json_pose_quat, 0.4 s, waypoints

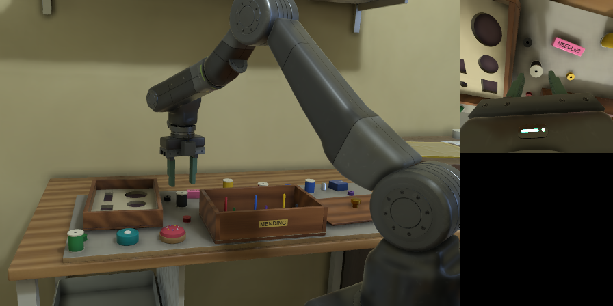R 706 89 86, 0 0 -100, 0 -100 0, 50. Base. Camera -307 580 421, 82 -52 -22, -53 -85 4
{"arm": {"position": [0.706, 0.089, 0.086], "rotation": [0.001, 1.000, 0.000, -0.001], "gripper": 0.050}, "base": [0.000, 0.000, 0.000]}

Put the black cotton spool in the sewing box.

{"arm": {"position": [0.706, 0.089, 0.039], "rotation": [0.001, 1.000, 0.000, -0.002]}}
